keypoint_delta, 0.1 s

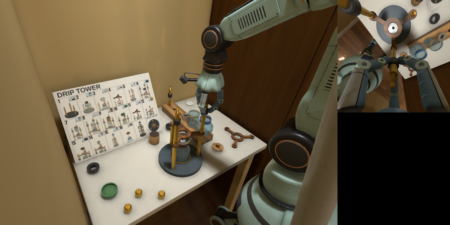R 149 398 610, -1 100 -1, 49 1 87, 20, tips 0 -19 146, 15 9 146, -15 10 146. Base. Camera 659, 2 56 83, 100 -4 0

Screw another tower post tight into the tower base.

R500500498498500522501500480t500512495i487492492m513485491 B500500500
